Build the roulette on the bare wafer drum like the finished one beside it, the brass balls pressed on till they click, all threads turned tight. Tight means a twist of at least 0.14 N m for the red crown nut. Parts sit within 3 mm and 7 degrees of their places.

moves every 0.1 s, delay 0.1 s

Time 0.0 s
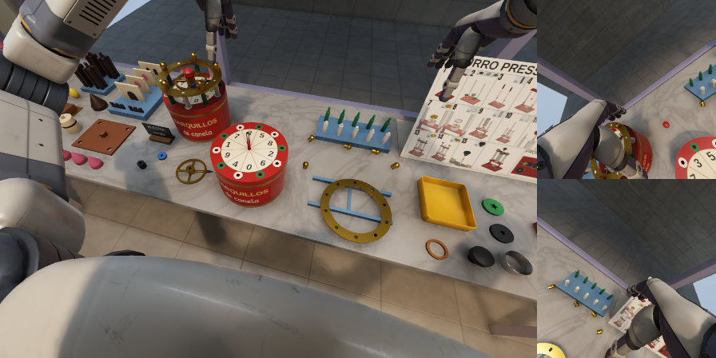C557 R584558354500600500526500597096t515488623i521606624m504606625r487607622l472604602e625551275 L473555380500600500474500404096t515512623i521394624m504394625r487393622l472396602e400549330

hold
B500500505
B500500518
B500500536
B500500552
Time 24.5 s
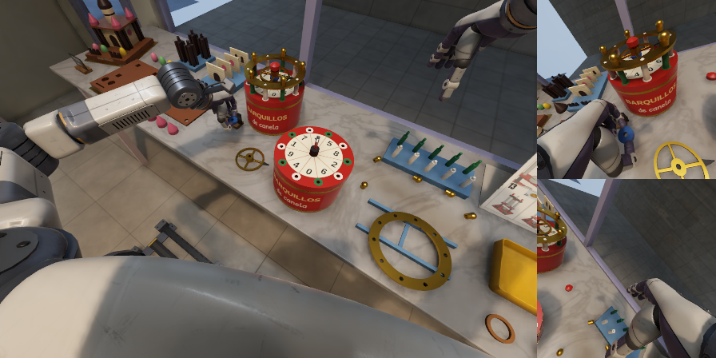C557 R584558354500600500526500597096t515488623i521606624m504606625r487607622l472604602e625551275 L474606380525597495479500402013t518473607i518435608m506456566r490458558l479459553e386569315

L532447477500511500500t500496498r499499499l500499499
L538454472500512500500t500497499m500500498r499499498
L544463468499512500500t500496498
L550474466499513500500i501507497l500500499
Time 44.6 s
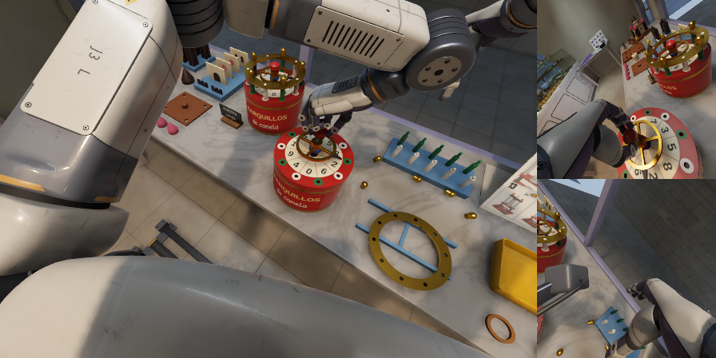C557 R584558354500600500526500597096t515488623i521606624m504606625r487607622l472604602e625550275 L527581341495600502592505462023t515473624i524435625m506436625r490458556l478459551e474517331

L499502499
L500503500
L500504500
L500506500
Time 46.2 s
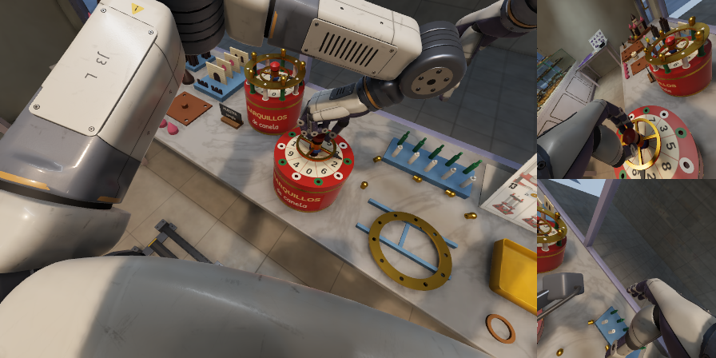C557 R584558354500600500526500597096t515488623i521606624m504606625r487607622l472604602e625550275 L527584341495600502588505453022t515473624i524435625m506436625r490458556l478459551e473516331

L499500499500562500500
L499500500500562500500
L500500500500562500500
L500500500500562500500
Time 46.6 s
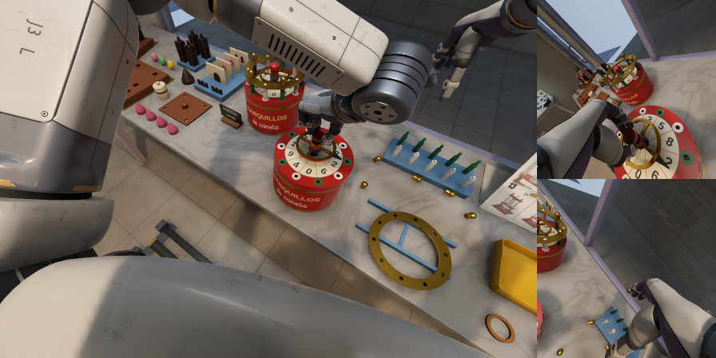C557 R584558354500600500526500597096t515488623i521606624m504606625r487607622l472604602e625550275 L527584341498600505530505405022t515473624i524435626m506436625r490457556l478459551e462508331

L500500500500561500500e435509507
L499500500500560500500
L500500499500556500500e442517501
L500500499500551500500
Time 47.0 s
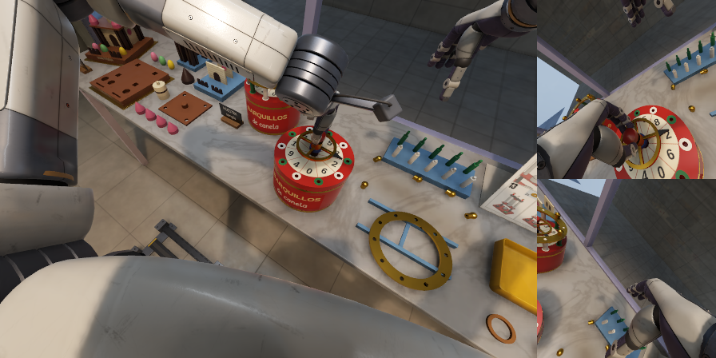C557 R584558354500600500526500597096t515488623i521606624m504606625r487607622l472604602e625550275 L527583341502600504440505420022t515473624i524435626m506436625r490457556l478459551e432513334

L500500499499546500500e464514498
L500500500499540499500
L500500500499536499500
L500500499500534500500
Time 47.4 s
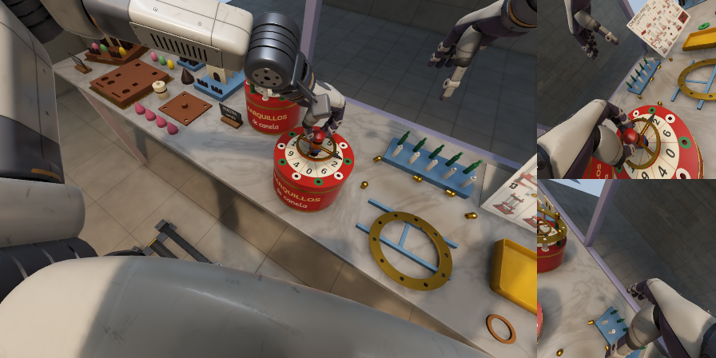C557 R584558354500600500526500597096t515488623i521606624m504606625r487607622l472604602e625550275 L527583341505600502406505467022t515473624i524435626m506436625r490457556l478459551e420519333

L500500499500536500500e494542511
L500500500500537500500e498557514
L500500500499539500500e509563514
L500501500500544500500e522554512
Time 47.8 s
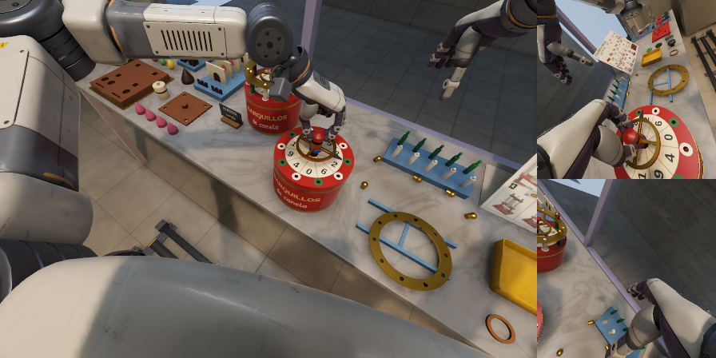C557 R584558354500600500526500597096t515488623i521606624m504606625r487607622l472604602e625550275 L527584341505600499401505511022t515473624i524435626m506436625r490457556l478459551e419533337

L500501500500551500500
L500501500500558500500t501481494i498511496
L500501500500561500500
L500501500500562500500e562497504
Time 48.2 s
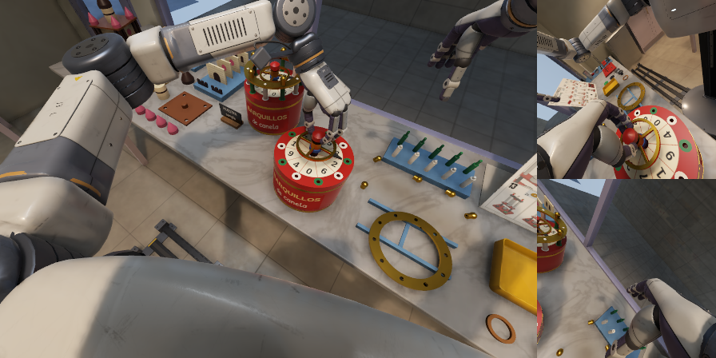C557 R584558354500600500526500597096t515488623i521606624m504606625r487607622l472604602e625550275 L527584341503600495442506582022t515473624i524436625m506436625r490457556l478459551e438550342

L500501500501562500500e563489501
L500500499501562500500e561472495
L500500499501562501500e556459489
L500500500501549501500e542461488
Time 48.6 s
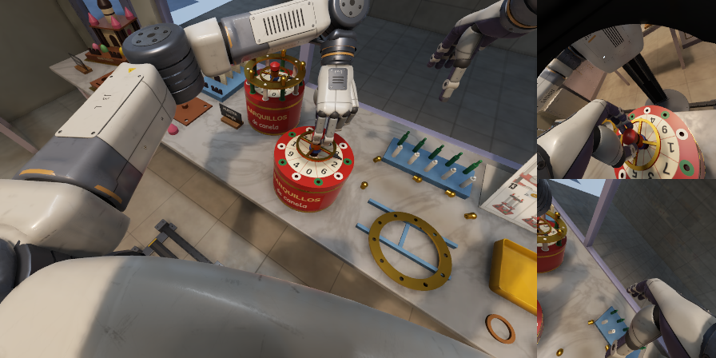C557 R584558354500600500526500597096t515488623i521606624m504606625r487607622l472604602e625550275 L527584340499600494526506596022t515474624i523436625m506437625r490457556l478459551e463541340

L500500500501525501500t500480494m500508497
hold
L499500500501501500500
hold
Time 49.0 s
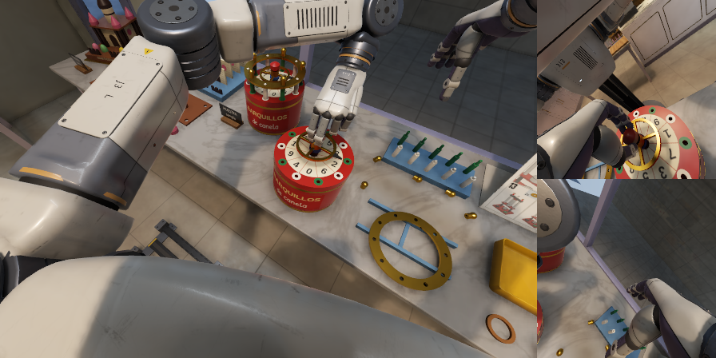C557 R584558354500600500526500597096t515488623i521606624m504606625r487607622l472604602e625550275 L527584340498600494547506588022t515474624i523436625m506437625r490457556l478459551e468536338

L500500500
L500500500501498501500t500490498i499505499m500504499
L500500500501494501500t501500500i500501500m500501500
L500500500500482500500t500502500i500498500m500498500
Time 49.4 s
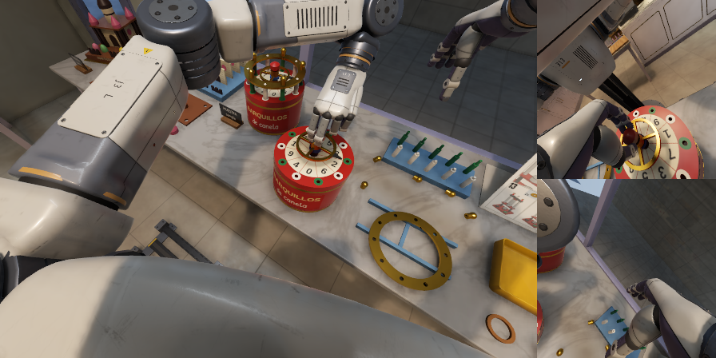C557 R584558354500600500526500597096t515488623i521606624m504606625r487607622l472604602e625550275 L527584341497600495544505590024t515474624i524436625m506436626r490457556l478459551e468536339

L499500500500466499500t500504500i500496500m500496500e470500507
L499501501500451500500i500496500
L498500501500442500500m500497500e442497506
L498500501500439500500t501500500i500498500m500496500r500501502l501502502
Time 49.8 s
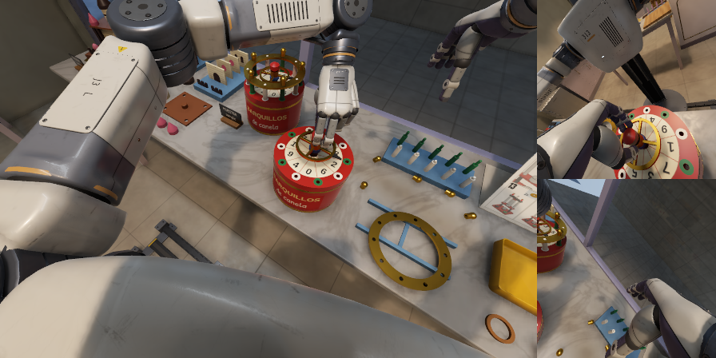C557 R584558354500600500526500597096t515488623i521606624m504606625r487607622l472604602e625550275 L527584341500600495484505599031t514478624i524431625m506432626r490457556l478459551e451536341

L499499500500438499500r500502506l501502505e434488496
L500499499500439499500i500499500r500501505l501502505
L499499499500440499500i500499500r500501503e449473486
L499500500500444499500r500502503l500500502
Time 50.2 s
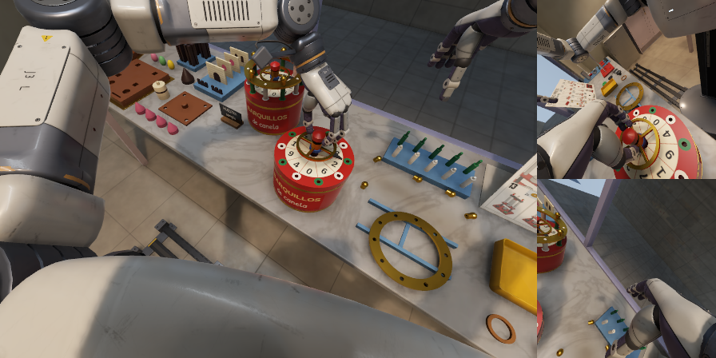C557 R584558354500600500526500597096t515488623i521606624m504606625r487607622l472604602e625550275 L527584341503600497415504552033t515478624i524430625m506429626r490459561l479461556e428529338

L499499499500453499500r500502503l500500502e478457481
L500500499501461499500r500501503
L501500499501465499500l500500502
L501500499500473499500r500500502e516448477
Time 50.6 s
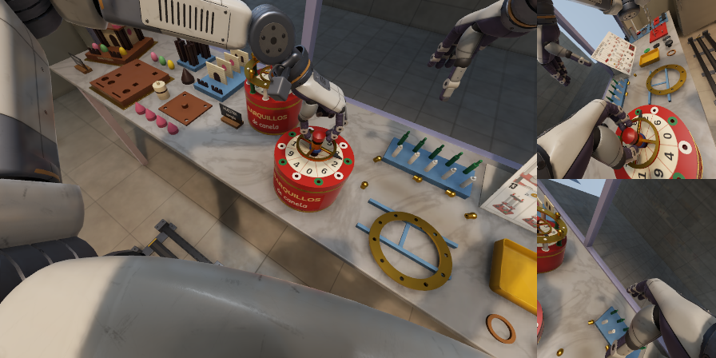C557 R584558354500600500526500597096t515488623i521606624m504606625r487607622l472604602e625550275 L527584341505600501400505495033t515478624i524430625m506429626r490461564l479461558e424510330

L500499500500481500500r500499501
L500499500500486500500r500499501
L500500500500487500500
L501500500500487500500e532462472
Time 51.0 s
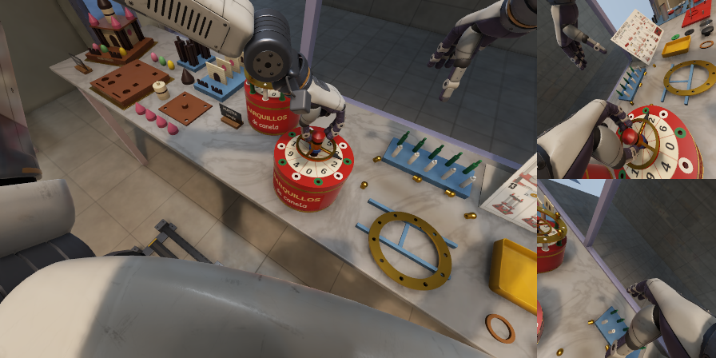C557 R584558354500600500526500597096t515488623i521606624m504606625r487607622l472604602e625550275 L527584341505600502404506471033t515478624i524430625m506429626r490460566l479461559e433494322

L501500500500487500500
L500500499500487500500e539466467
L499500499500487501500e523482480
L499500500499487500500e502499498
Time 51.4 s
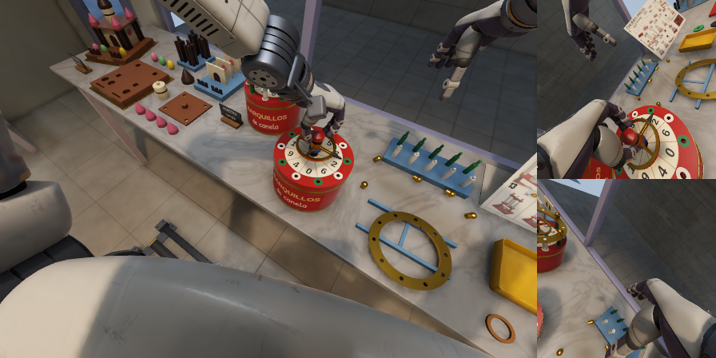C557 R584558354500600500526500597096t515488623i521606624m504606625r487607622l472604602e624550276 L527584341504600503411505455033t515478624i524430625m506429626r490460566l479461559e446481310

L500501501499479500500e490510512
L500500501500465500500e498510513
L501499500501454500500
L503499499501449499500e526509510
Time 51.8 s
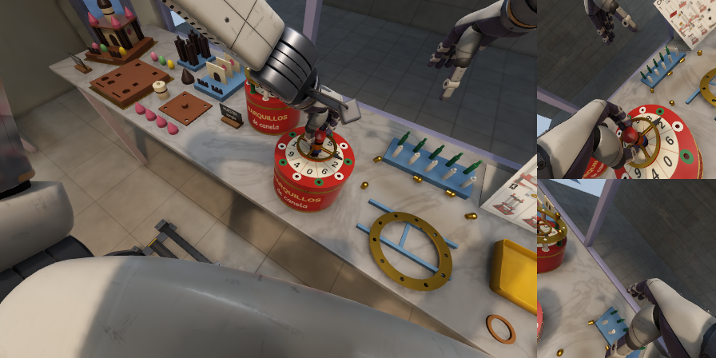C557 R584558354500600500526500597096t515488623i521606624m504606625r487607622l472604602e625550275 L527584341503600504439505421033t515478624i524430625m506429626r490460566l479461559e447484313

L503500499500445499500e527524523
L501501500499442500500e529539533
L499502501499439501500t500497500i500504500m500504500e538542529
L499502500499439501500t500495500i500505500m500506500
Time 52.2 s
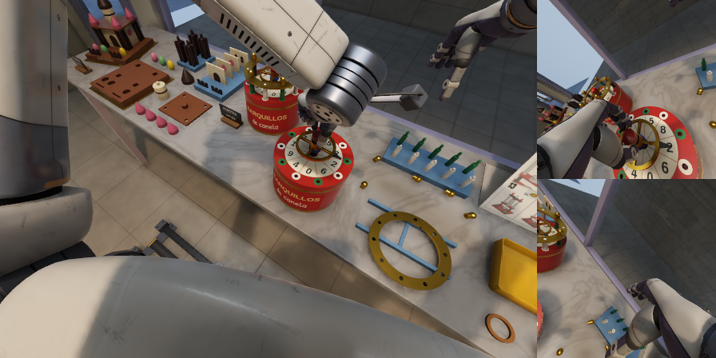C557 R584558354500600500526500597096t515488623i521606624m504606625r487607622l472604602e625550275 L527584341500600506515505401032t515477624i524430625m506430626r490460566l479461559e459496323

L501501498499439501500t500499500i500505500e546523504
L502500498500438500500t500501500i500505500m500506500e536539514
L501501499499439500500t500501500i500505500m500506500e523561526
L499503500498457500500t500494499i499503499m500504498e511555523
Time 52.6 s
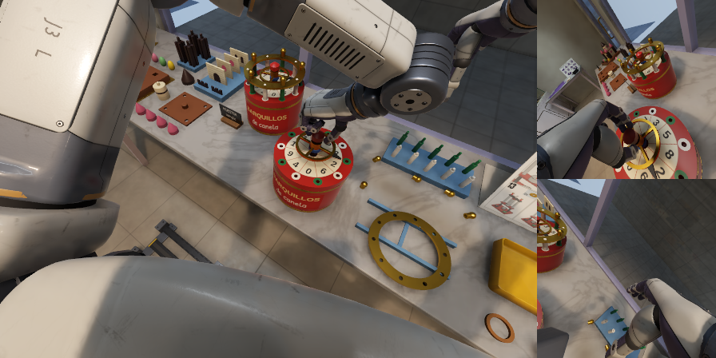C557 R584558354500600500526500597096t515488623i521606624m504606625r487607622l472604602e624550276 L527584341496600505579506439028t515477624i524434626m506434627r490460566l479461559e471505327

L499503499498482501500t501485497i499506498m500507496r500500497l500499498
L501500497500515500500t502479494i498508497m500509495l501500497e496490497
L501499497500543500500l501499497e485465490
L499500499500558500500t501481495i499510497m499511496r500500497l501499498e471465493
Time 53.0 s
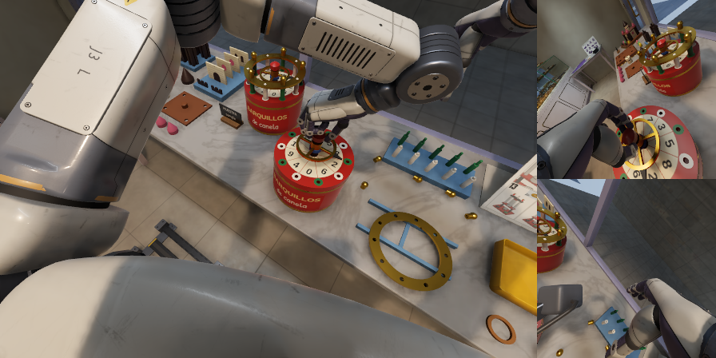C557 R584558354500600500526500597096t515488623i521606624m504606625r487607622l472604602e625550275 L527584341496600504579505439023t516473624i523435625m507435625r491460563l479461556e471513330

L499500499499563500500t500483495i499511497l500500498e458483503
L499500499499562500500t499482495r500500497l500500498
L499500499500563500500
L499499499500563500500m500510496r499500497l500499498e435508508
